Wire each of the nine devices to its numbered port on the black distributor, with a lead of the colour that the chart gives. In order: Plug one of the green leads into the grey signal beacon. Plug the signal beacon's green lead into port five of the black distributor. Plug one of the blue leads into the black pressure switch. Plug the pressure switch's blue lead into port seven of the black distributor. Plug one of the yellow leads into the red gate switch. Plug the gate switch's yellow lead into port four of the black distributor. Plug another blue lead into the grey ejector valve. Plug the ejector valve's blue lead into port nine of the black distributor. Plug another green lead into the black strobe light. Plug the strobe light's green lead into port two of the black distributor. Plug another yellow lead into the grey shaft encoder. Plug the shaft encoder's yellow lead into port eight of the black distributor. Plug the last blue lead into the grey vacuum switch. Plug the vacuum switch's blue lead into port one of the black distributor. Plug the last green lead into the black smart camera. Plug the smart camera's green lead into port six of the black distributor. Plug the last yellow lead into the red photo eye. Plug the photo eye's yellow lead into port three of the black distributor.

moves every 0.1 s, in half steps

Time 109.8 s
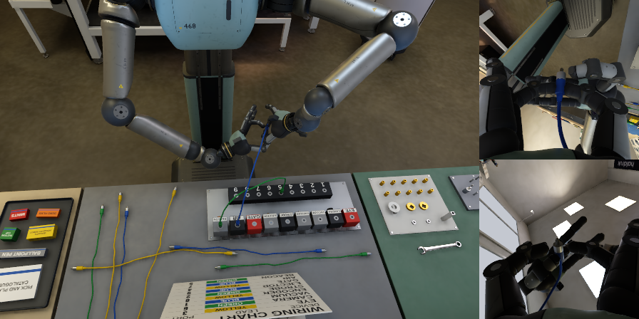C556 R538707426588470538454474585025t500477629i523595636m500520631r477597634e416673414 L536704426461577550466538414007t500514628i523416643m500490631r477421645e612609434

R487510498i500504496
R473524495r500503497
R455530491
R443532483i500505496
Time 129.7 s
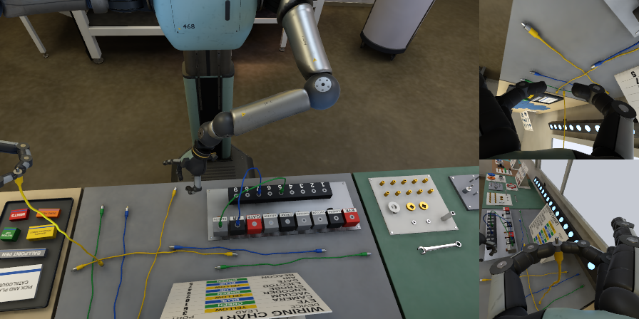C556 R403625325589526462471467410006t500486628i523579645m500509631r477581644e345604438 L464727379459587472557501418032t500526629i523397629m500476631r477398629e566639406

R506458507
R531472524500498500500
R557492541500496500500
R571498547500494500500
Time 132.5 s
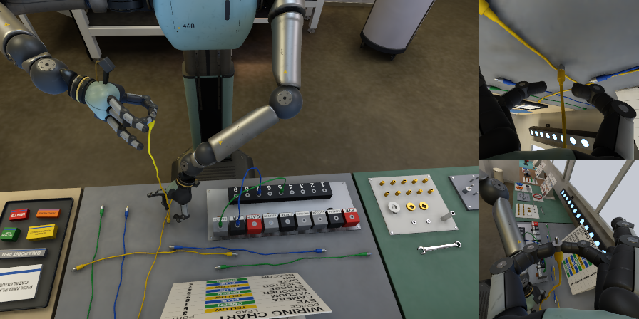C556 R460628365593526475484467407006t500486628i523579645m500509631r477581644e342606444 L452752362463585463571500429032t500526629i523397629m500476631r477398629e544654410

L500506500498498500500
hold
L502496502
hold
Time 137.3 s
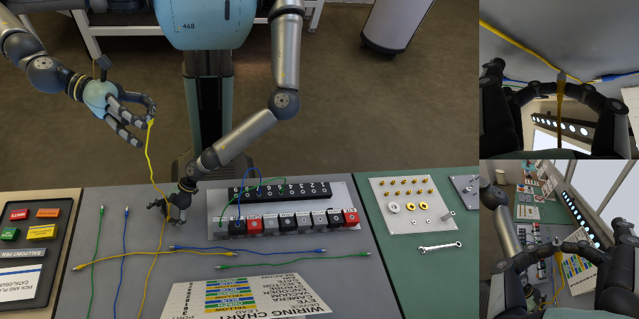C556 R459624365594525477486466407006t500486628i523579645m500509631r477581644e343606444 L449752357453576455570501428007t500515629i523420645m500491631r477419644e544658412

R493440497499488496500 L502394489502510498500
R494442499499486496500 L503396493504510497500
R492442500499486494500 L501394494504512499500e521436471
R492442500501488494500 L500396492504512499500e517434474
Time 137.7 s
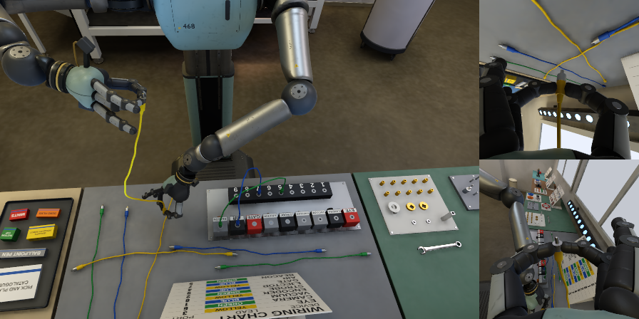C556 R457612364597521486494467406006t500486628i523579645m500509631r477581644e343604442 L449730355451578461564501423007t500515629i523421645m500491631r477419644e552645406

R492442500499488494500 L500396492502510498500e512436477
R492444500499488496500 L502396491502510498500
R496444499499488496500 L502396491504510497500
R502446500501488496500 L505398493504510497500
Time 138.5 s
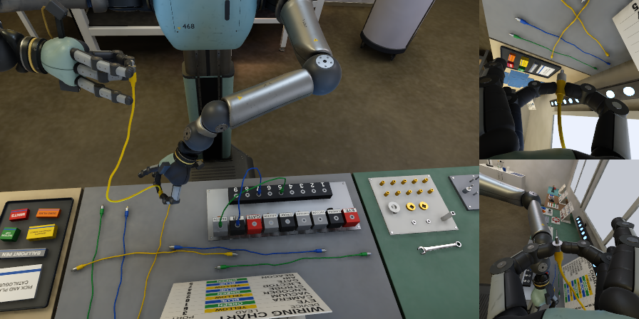C556 R458591363599515502507466406006t500486628i523579645m500509631r477581644e348597434 L456692350449581471552502414007t500515629i523421645m500491631r477419644e559620400

R541472500500496498500 L576460485502512498500
R549478500 L591474484504512497500m500526478
R557484501500498498500 L603484483504510497500e563478520
R561488500 L607488483502510498500e561478520
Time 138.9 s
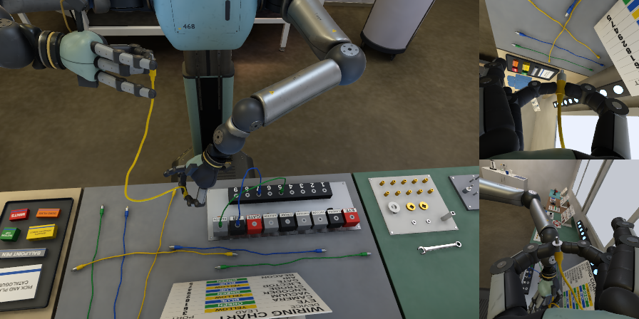C556 R469587362599514504509466406006t500486628i523579645m500509631r477581644e352595427 L476687347448582477545503411007t500515629i523421645m500491631r477419644e573614404

R563490499 L609490482502512498500e558480525
R566492501 L607490484502512498500
R568494503 L609490484501510496500
R567494501 L607492483503510495500
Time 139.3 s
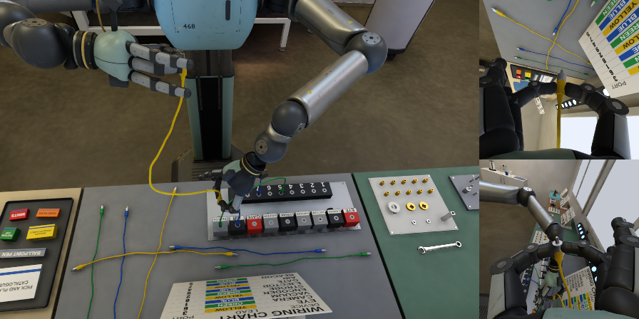C556 R484586362599514504509466406006t500486628i523579645m500509631r477581644e358592419 L499685343449584482537503407007t500515629i523421645m500491631r477419644e586610410

R567492501 L607490483504510497500
R567494501 L607490483502510498500
R567492501 L607490484501510496500
R566492501 L607490484501510496500
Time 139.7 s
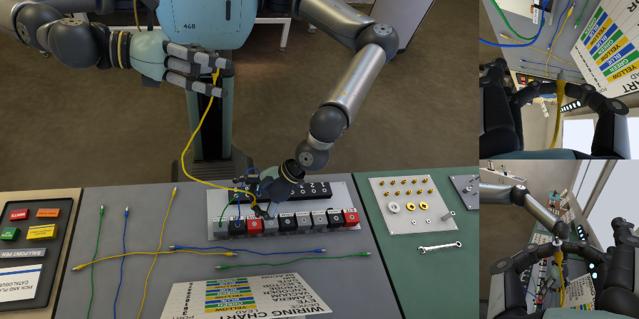C556 R498585361599514504509466406006t500486628i523579645m500509631r477581644e366590411 L522683339449585487530503405007t500515628i523421645m500491631r477419644e592607414

R566494501 L609488482501510496500
R562498502 L603494485504510497500
R553510508498500500500e538512468 L587506486502510498500
R541522512496498499500e529526472 L569526490501508496500
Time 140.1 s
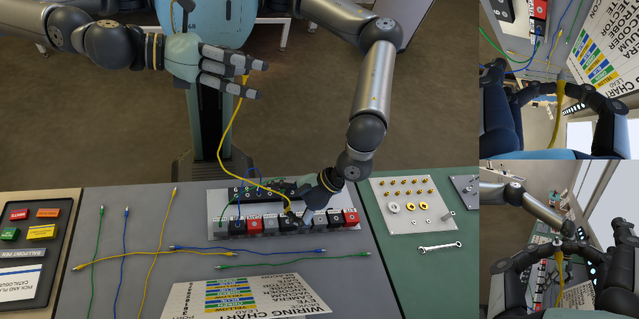C556 R511586361599514504509465407006t500486628i523579645m500509631r477581644e375590404 L544684335450586492523504403007t500515629i523421645m500491631r477419644e593603415

R526538517492498500500e515526483 L542550498
R513552522488498500500 L521570502500502498500
R504566530488496500500 L504588507
R498574533486496501500 L496594509500500500500
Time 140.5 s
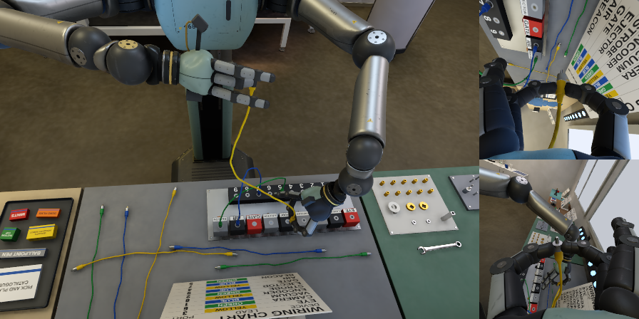C556 R514599366599515506511457410006t500486628i523579645m500509631r477581644e376596402 L548700335451587494521505402007t500515629i523421645m500491631r477419644e591610413

R496578531486496501500 L494598509
R496578531486496501500e492528502 L494598509
R496576531486496501500e491522504 L492596510
R494572532486494501500e491522504 L490590512
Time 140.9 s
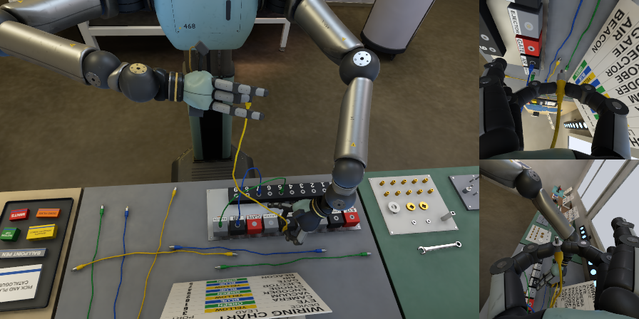C556 R514616373598516507514448416006t500486628i523579645m500509631r477581644e373602403 L547722337450587494521505402007t500515629i523421645m500491631r477419644e587622412

R494566532488494500500 L482576520
R491550526490496500500 L475550526
R488538523490498500500 L462530536e508512509
R486528521492498502500 L455514542
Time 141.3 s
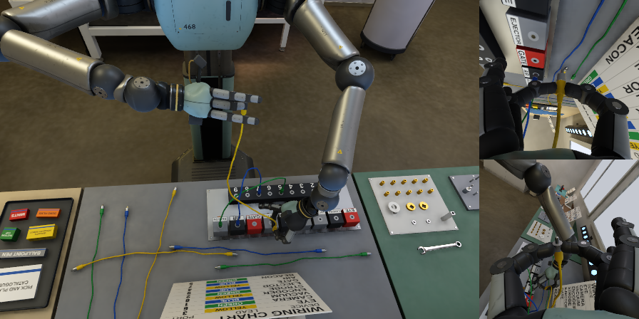C556 R512627377598516508516441421006t500486628i523579645m500509631r477581644e371606405 L540733343451587494521505402007t500515628i523421645m500491631r477419644e587629413

R484524524494498501500 L454508544
R484524522494498501500 L452510544
R486524519492498500500 L451510542
R487522517494498499500 L455508540
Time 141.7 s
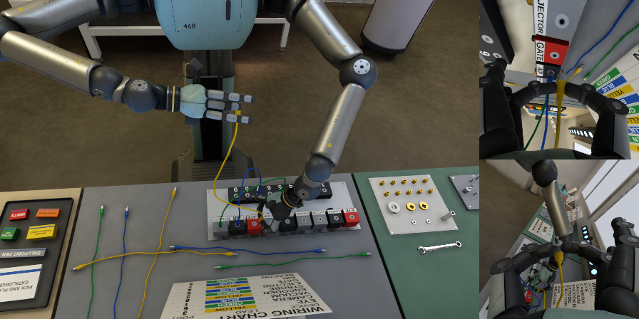C556 R508632382598517509518437424006t500486628i523579645m500509631r477581644e368608407 L529735351451587493521505402007t500515629i523421645m500491631r477419644e590631416

R492514512496498501500 L473504526
R497504507 Lt500484491m500527477
hold
L500498502
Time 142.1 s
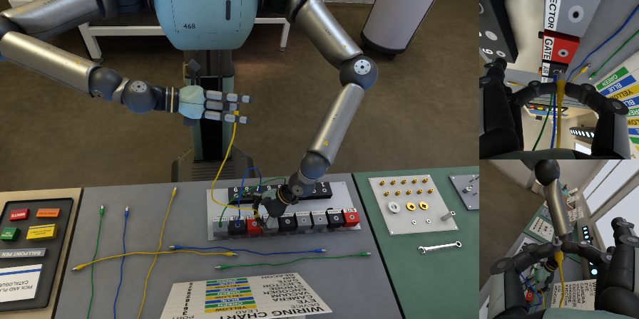C556 R508633382598518509518437425006t500486628i523579645m500509631r477581644e367609408 L527735353451587493521505402007t500515629i523421645m500491631r477419644e591631417

hold
hold
hold
hold
hold
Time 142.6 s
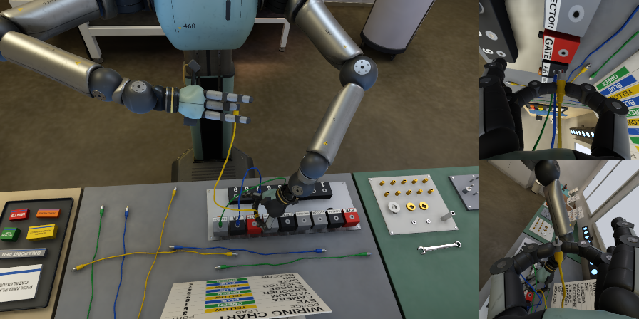C556 R508633382598518509519437425006t500486628i523579645m500509631r477581644e367609408 L527735354451587494521505402007t500515629i523421645m500491631r477419644e591631417

L498514502500502498500
L498530502498504498500
L496534503
L498526502
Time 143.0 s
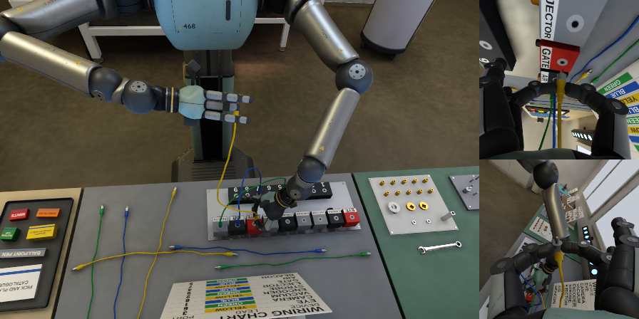C556 R508633382598518509519437425006t500486628i523579645m500509631r477581644e367609408 L527741354451587494519504402007t500515629i523421645m500491631r477419644e589634416

L498518502
L500512502
L501510504
L500510502
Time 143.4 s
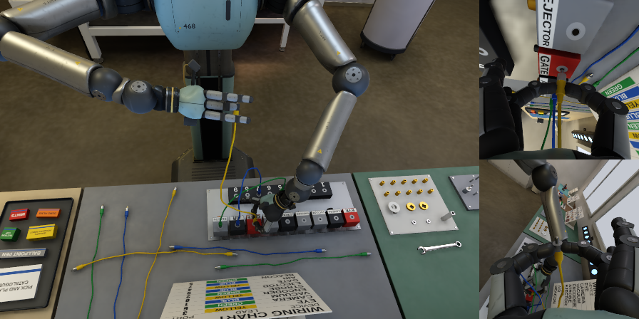C556 R508633382598518509519437425006t500486628i523579645m500509631r477581644e367609408 L527745354451587494519504402007t500515629i523421645m500491631r477419644e587636416

L500510502
L500512502
L503516504
L503520504
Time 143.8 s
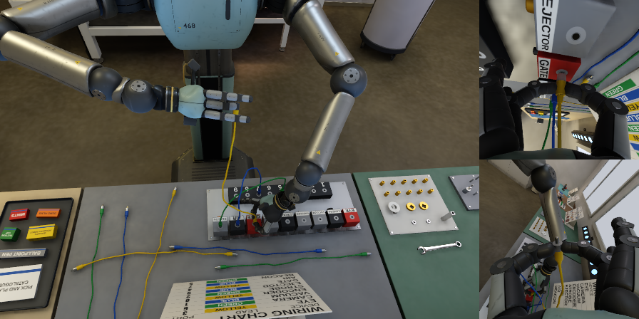C556 R507633383598518509518437425006t500486628i523579645m500509631r477581644e367609408 L527746354451587493519503402007t500515629i523421645m500490630r477419644e586638416

L505524503
L505526505
Lt500483489m500526480
L505518505
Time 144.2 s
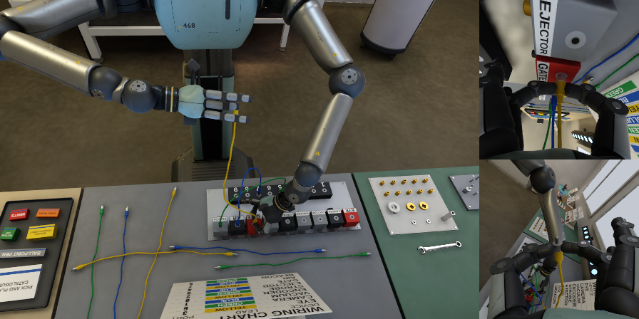C556 R507633383598518509518437425006t500486628i523579645m500509631r477581644e367609408 L527747353451587493519503402007t500515628i523421645m500490630r477419644e586639416

hold
hold
L503512505
L503506505
L501502504
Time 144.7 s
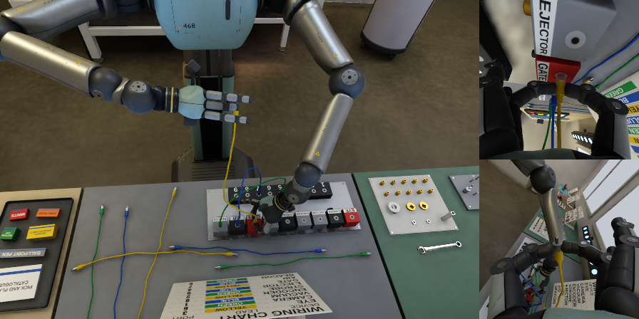C556 R508634382598518509518437425006t500486628i523579645m500509631r477581644e367609408 L527747353451587494519503402007t500515628i523421645m500490630r477419644e586638415

L500496502
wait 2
Lt500488492m500521486
Lt500496498m500508496
Lt500501500m500501500
Lm500499500
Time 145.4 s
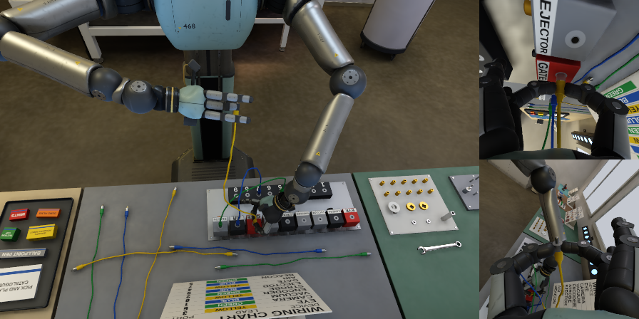C556 R508633382598518509519437425006t500486628i523579645m500509631r477581644e367609408 L527747353451587494519504402009t500516629i523421645m500489631r477419644e586638416

Lt500501500
Lt500501500m500499500
Lt500503500m500498500
Lt500507500i500492496m500492500r500493496
Lt500508500i500486492m500490499r500488493
Lt500505500i500486492m500493499r500484490
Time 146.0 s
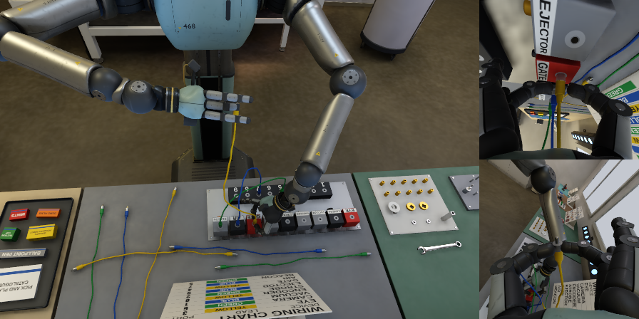C556 R508633382598518509519437425006t500486628i523579645m500509631r477581644e367609408 L527747353451587494519504402021t500521628i523415642m500483631r477414642e586638416

Lt500501500i500488492m500497500r500486490
Li500490492r500491492
L501494504t500500501i500492494m500499501r500493494
L513476505t500503500i500493494m500497500r500496496
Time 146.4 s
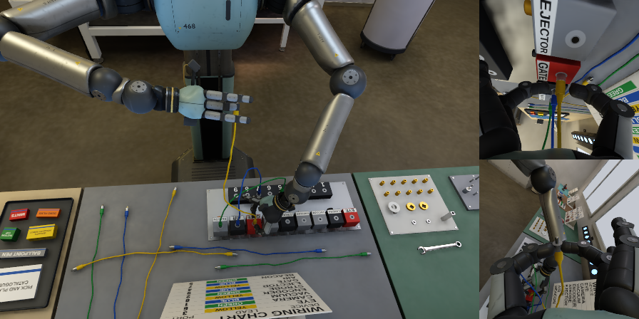C556 R508633382598518509519437425006t500486628i523579645m500509631r477581644e367609408 L527747354451587494519504402025t500522628i523402633m500479631r477402633e586638416

L525454503t500503501r500497498
L533446493r500496496
L537450482
L543454463t500501500m500499500r500497497
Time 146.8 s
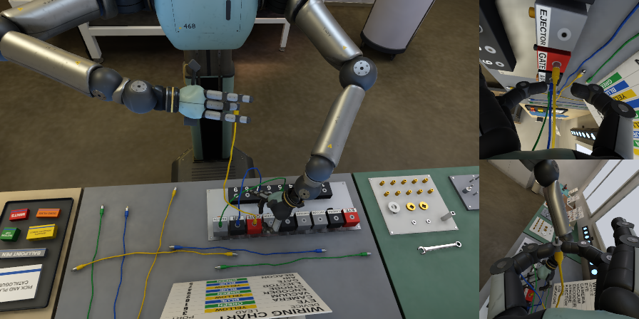C556 R508633383598518509519437425006t500486628i523579645m500509631r477581644e367609408 L534737352451587493519503402031t500525629i523398630m500477630r477399631e592632417

R501502504498500498500 L547456448
R512514518487500495500 L544454446
R525526534473500489500 L543448450
R531530543467500486500e518530486 L533434463
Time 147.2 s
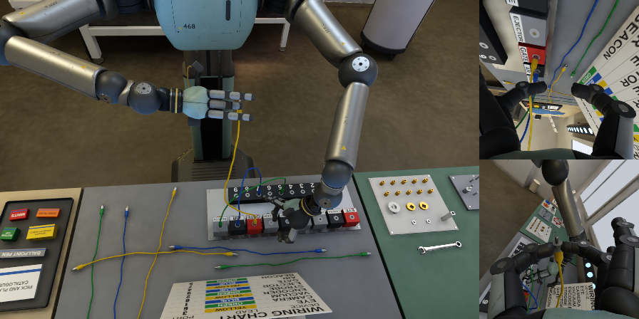C556 R511637386599514508516429432006t500486628i523579645m500509631r477581644e368612407 L543727340451587494519504402032t500525629i523398629m500476630r477398629e588626413

R531532543467500486500e518532486 L524418479
R531532543467500486500e524538485 L516406491
R531532541467500486500e525542485 L513402495
R531534543467500486500e529544484 L511400496
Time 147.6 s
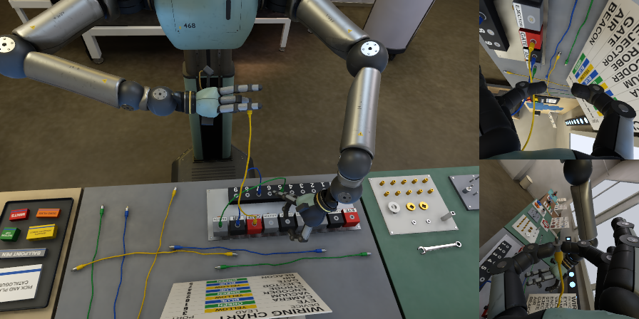C556 R518644394600506506508413452006t500486628i523579645m500509631r477581644e373620404 L548708336451587493519503402032t500525629i523398629m500476630r477398629e590615413

R531532541467500488500 L512400498
R531534541465500487500 L514406507502502500500
R530532539467502486500 L518424521504504501500
R531532541467500486500 L525442544506504501500
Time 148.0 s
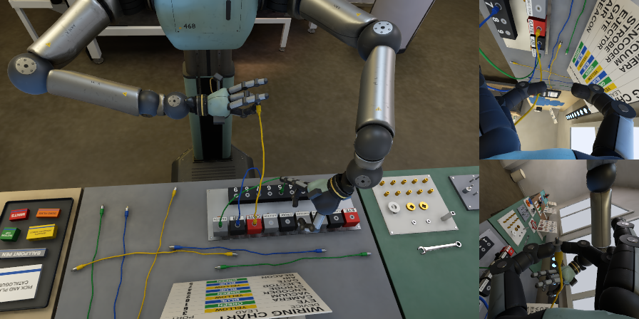C556 R524651403600497505498403476006t500486628i523579645m500509631r477581644e380630401 L551688337451587495518505402032t500525629i523398629m500476630r477398629e594604416

R531532541467500486500 L532462565508504500500
R531534541467500486500 L537478582509506502500e546476544
R530534539467500488500e544542493 L541488592511508502500e546482546
R529538535467500488500e546540495 L542492598513508502500
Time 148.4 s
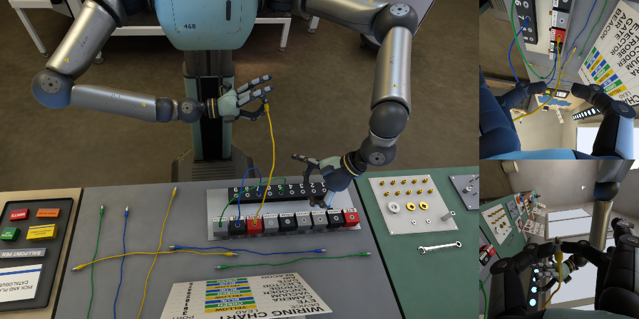C556 R531658411599489508489401501006t500486628i523579645m500509631r477581644e388641400 L560683354450587502514511402032t500525629i523398629m500476630r477398629e605599426

R529538533467500486500e545542499 L540492596511508502500
R527540531467500486500 L540494598511508502500
R526540527467500486500 L540492598513508502500
R526542525467500486500 L540492596513508502500
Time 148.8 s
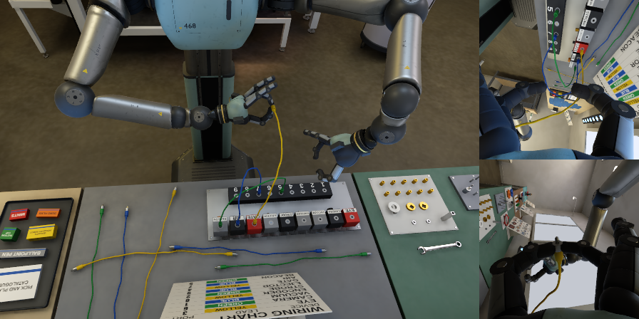C556 R538667418597481512479406525006t500486628i523579645m500509631r477581644e398650401 L569681374449585512509519402032t500525629i523398629m500476630r477398629e615598439

R525546523465500487500 L540492596512508500500
R524548520467500488500 L538494596512508500500e522486547
R524548518467502488500 L536496597513508502500e520486547
R524548518467502486500 L527504593513508502500
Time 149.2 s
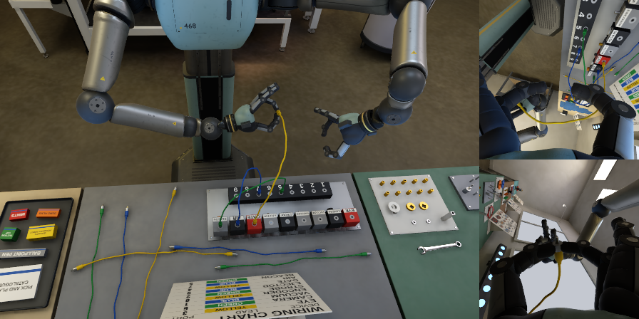C556 R544677422595475517470418548006t500486628i523579645m500509631r477581644e408658403 L578680396449584521504527404032t500525629i523398629m500476630r477398629e621597452

R524550518467500488500 L516514589512508500500
R523550514467500488500e555526511 L504528583512508500500
R523550514467500486500 L494538581512508500500
R524550516467500488500 L485548577510508500500
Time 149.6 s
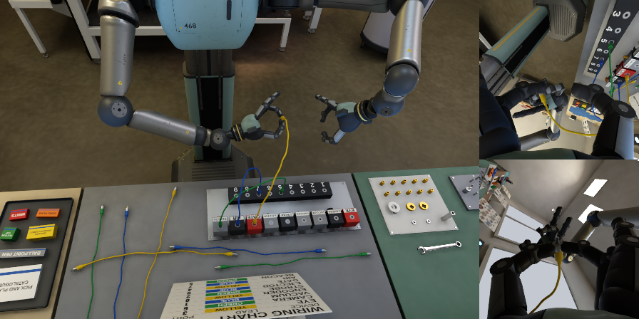C556 R549689425592471525462436567006t500486628i523579645m500509631r477581644e419665406 L579686414451581531498535406032t500525629i523398629m500476630r477398629e625601461

R521550514467500488500 L478552574510508500500
R513548512467500486500 L470548561510510500500
R508550509467500486500 L464542542508512498500
R503550505467500488500 L454528513504518499500
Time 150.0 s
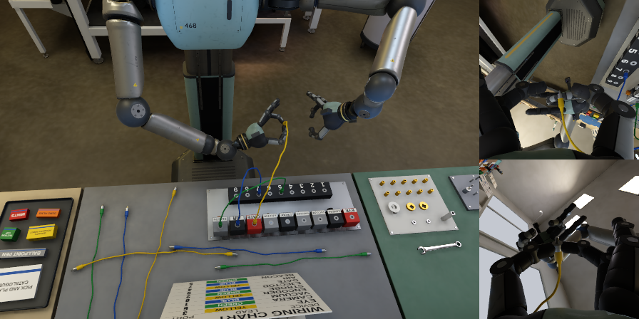C556 R553700428589468533456459580006t500486628i523579645m500509631r477581644e429671411 L574696427453579540491541409032t500525629i523398629m500476630r477398629e625605461

R498546502469500490500 L447518490500522500500
R496526501480500494500 L443512479500524500500
L442510477500524500500
R498498502 L442510477500524500500
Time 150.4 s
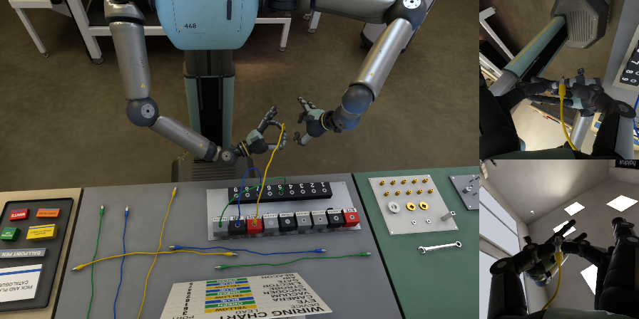C556 R553706428587469538454474585006t500486628i523579645m500509631r477581644e434673414 L562700423461578549475542413032t500525629i523398629m500476630r477398629e619604446

L447508478498522500500
L467504486498514500500
hold
L498498502
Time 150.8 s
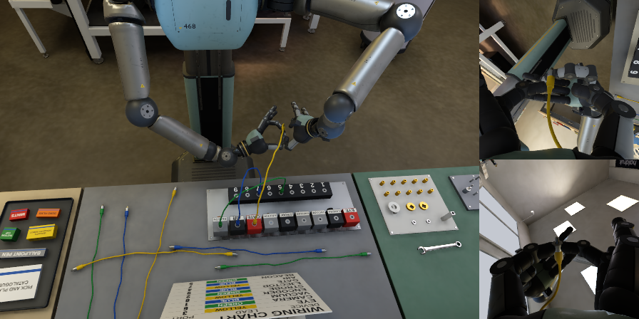C556 R553706428587469537454473585006t500486628i523579645m500509631r477581644e434673414 L555702420467578552465542416032t500525629i523398629m500476630r477398629e613604436

hold
hold
R496498501500500498500
L494498501
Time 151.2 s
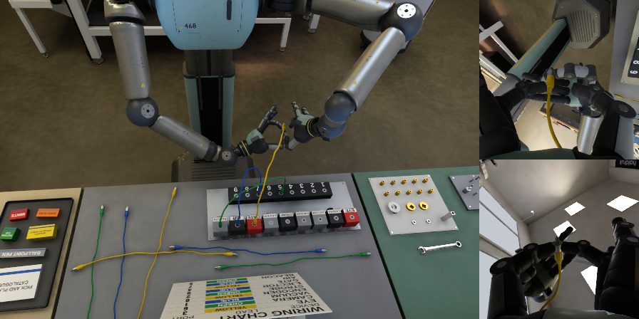C556 R553706428587469538454474585006t500486628i523579645m500509631r477581644e434673415 L555702420467578552466541416032t500525629i523398629m500476630r477398629e614604436

L494498501
L496498501
hold
hold
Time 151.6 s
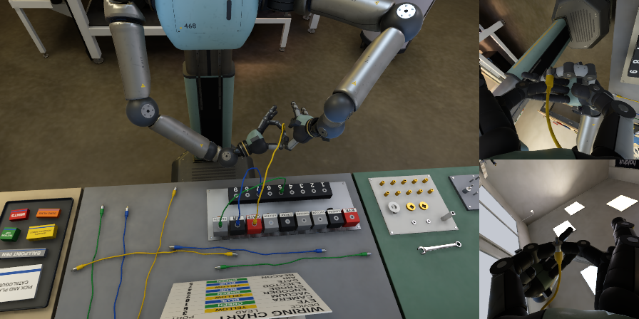C556 R553706428587469538454474585006t500486628i523579645m500509631r477581644e434674415 L555702420467579552466541416032t500525629i523398629m500476630r477398629e613604436

L489504516
L484510532500498502500e508506511
L481510538501498504500e511506514
L485510536501498504500
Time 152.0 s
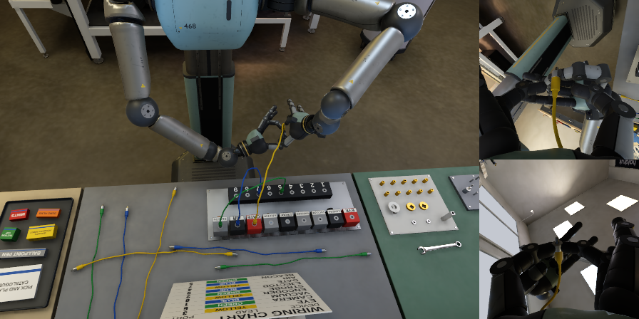C556 R553706428587469538454474585006t500486628i523579645m500509631r477581644e434674415 L552704426465578552466541416032t500525629i523398629m500476630r477398629e615605438

L490506522
hold
hold
Lt500498500m500502500
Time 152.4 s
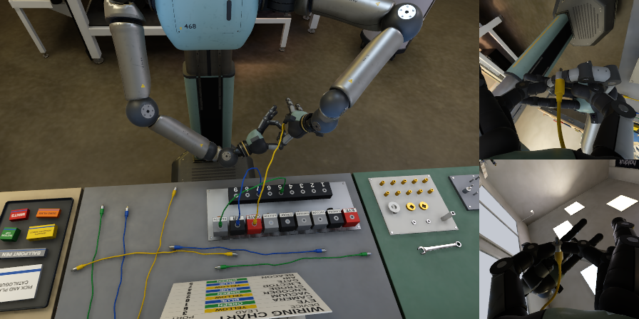C556 R553706428587469538454474585006t500486628i523579645m500509631r477581644e434674415 L551704427464577552466541415032t500525629i523398629m500476630r477398629e616606439

Lt500495500m500505500
hold
Lt500496500m500505500
Lt500497500m500505500
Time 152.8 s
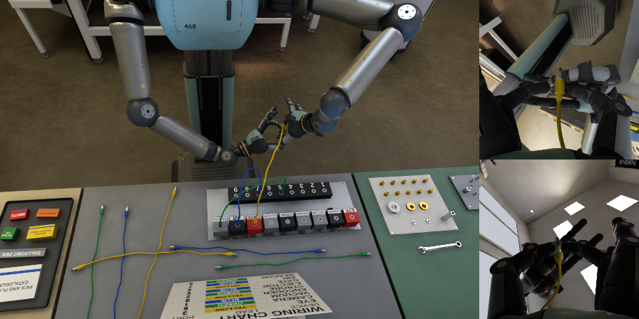C556 R553706428587469538454474585006t500486628i523579645m500509631r477581644e434674415 L551704427464577552466541415023t500521629i523398629m500481630r477398629e616606439

Lm500505500
Lt500497500m500505500
Lt500496500m500505500
Lt500496500m500505500
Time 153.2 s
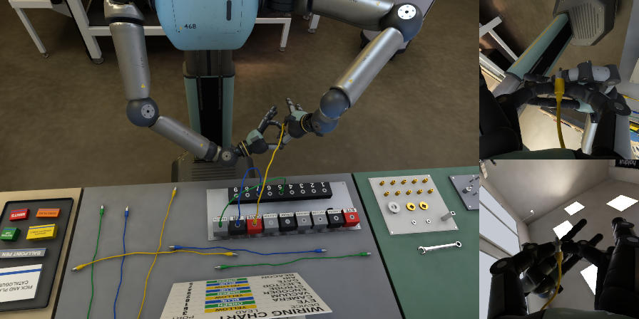C556 R553706428587469538454474585006t500486628i523579645m500509631r477581644e434674415 L551704427464577552466541415015t500519630i523398629m500487631r477398629e616606439

Lt500496499m500505500
Lt500495499m500500499
Lm500499500
Lt500495500
Lt500498498m500507497r500501501
Lt500492494i500505504m500518489r500505504
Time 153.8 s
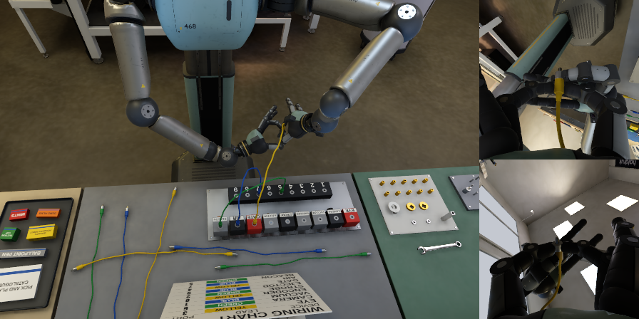C556 R553706428587469538454474585006t500486628i523579645m500509631r477581644e434674415 L551704427464577552466541415009t500515629i523398629m500488631r477398629e616606439

Lt500486489i500506505m500526481r500506505
Lt500488492i500506505m500521486r500506505
Lt500492495i500506505m500515491r500506505
Lt500494497i500506505m500512494r500506505
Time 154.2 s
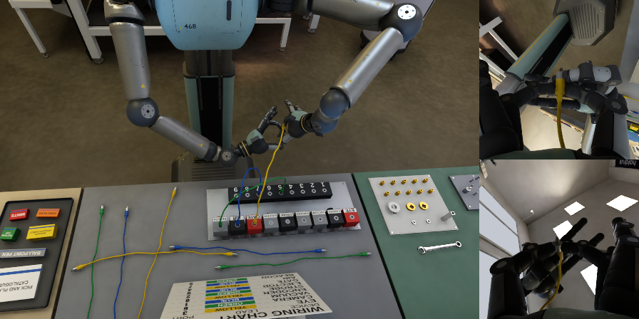C556 R553706428587469538454474585006t500486628i523579645m500509631r477581644e434674415 L551704427464577552466541416007t500514628i523405635m500489630r477405635e616606439

Li500507505m500512493r500507505
Li500507504r500507504
Rt500512492m500480487 Lt500494496i500505503r500507504
Rt500504497m500493496 Li500506503r500507504
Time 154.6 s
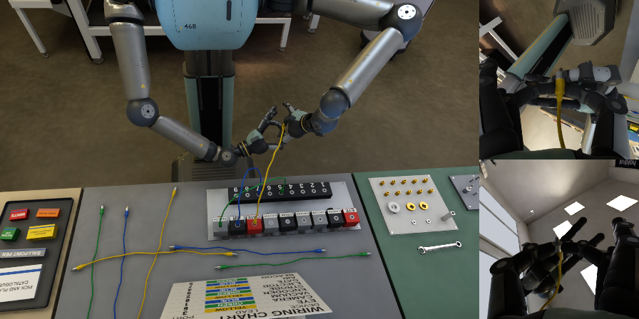C556 R553706428587469538454474585006t500486628i523579645m500509631r477581644e434674415 L551704427464577552466541416007t500515628i523412640m500489630r477413640e616606439

Rt500499500m500499500 Li500507504r500507504
Rm500501500 Lr500507504
Rt500499500 Li500506503
Rm500501500
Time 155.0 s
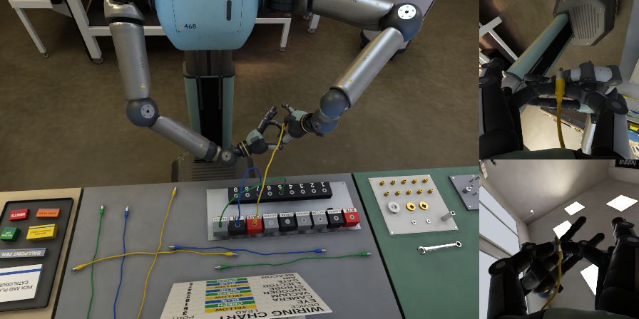C556 R553706428587469538454474585009t500484628i523579645m500510631r477581644e434674415 L551704427464577552466541415007t500515628i523419644m500489630r477420644e616606439

Rt500497500m500503500
Rt500493500i500508496m500509499r500507496 Li500502501r500501500
Rt500490500i500514492m500511499r500512493
Rt500492501i500514492m500508500r500515490
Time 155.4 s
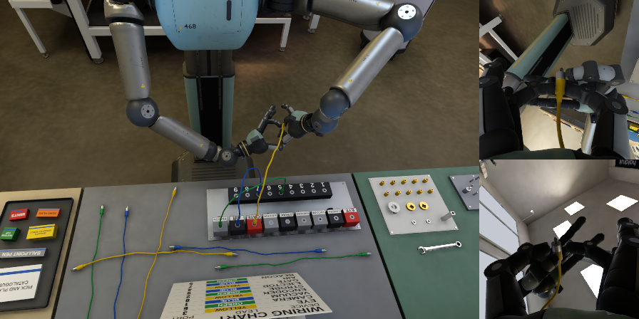C556 R553706428587469538454474585024t500477628i523587641m500518630r477589640e434674415 L551704427464577552466541415007t500515628i523422645m500490630r477421645e616606439

Rt500498500i500513492m500503500r500513490 Li500501500r500501500
Rt500502500i500511492r500509493
R496500501t500503500r500507494
R485512499
